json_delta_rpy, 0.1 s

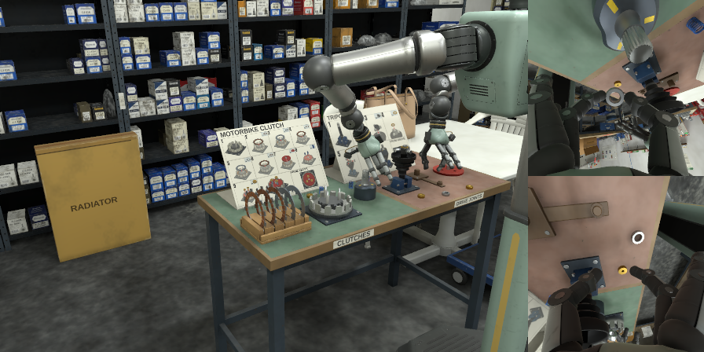R 364 -99 101, -16 20 -97, -99 -2 16, 41, tips 0 -30 145, 23 101 130, 0 28 147, -23 102 129. L 398 129 128, -18 -53 -83, 77 -61 22, 26, tips 0 21 145, 23 -92 138, 0 -22 146, -23 -90 138. Base. Camera -724 1240 678, 82 -45 -35, -49 -87 -3

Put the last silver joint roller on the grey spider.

{"right": {"position": {"x": -14.3, "y": -1.6, "z": -8.0}, "rotation": {"roll": -3.7, "pitch": -1.7, "yaw": -2.7}}, "left": {"position": {"x": 11.0, "y": -12.1, "z": 9.6}, "rotation": {"roll": -4.3, "pitch": 5.6, "yaw": 0.5}, "grip": 0.09}}
